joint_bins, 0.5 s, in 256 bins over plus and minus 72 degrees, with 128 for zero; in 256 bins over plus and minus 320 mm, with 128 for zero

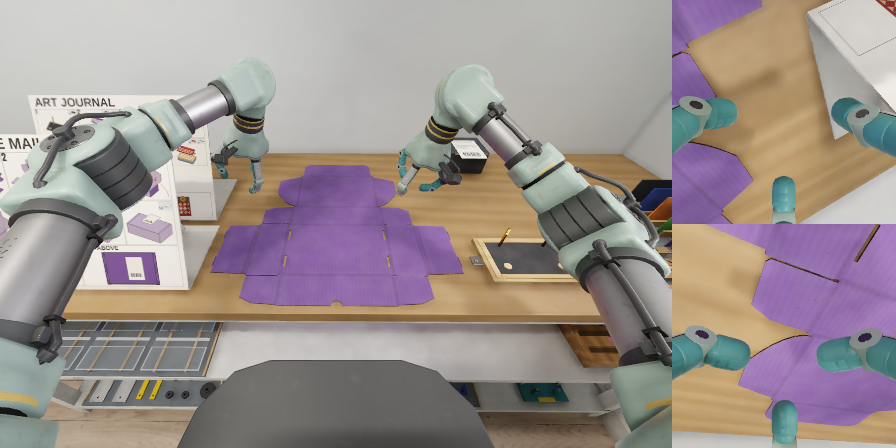R joints 80 26 -55 71 114 -124 1, 650 -178 97, 20 17 -96, 14 97 20, 47, tips 0 -32 133, 27 15 132, -27 16 133. L joints 96 18 -87 55 114 -125 -1, 676 227 109, 17 32 -93, -20 94 29, 70, tips 0 43 146, 37 -21 146, -37 -21 146. Torso joints 232. Base. Head 0 43. Camera 110 0 473, 73 0 -68, 0 -100 0

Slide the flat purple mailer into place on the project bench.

110 132 130 140 111 142 122 84 128 128 128 128 128 128 128 128 128 116 134 127 143 116 139 132 125 128 128 128 128 128 128 128 128 128 128 128 128 128 128 128
